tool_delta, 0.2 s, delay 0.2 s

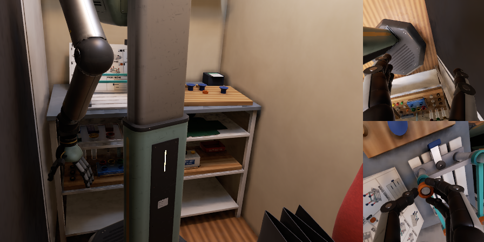R -240 310 1670, 0 100 -8, -2 -8 -100, 28, tips 0 -19 144, 23 11 144, 0 27 147, -23 11 144. L -380 630 984, -2 100 -2, -100 -2 5, 126, tips 0 76 145, 23 -74 147, 0 -74 147, -23 -74 147. Base. Camera 1301, 2 35 94, 100 -6 0

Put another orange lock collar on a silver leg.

R500500511500500500485t500516494i500496498m500475492r500499500 L500500500 B500500500
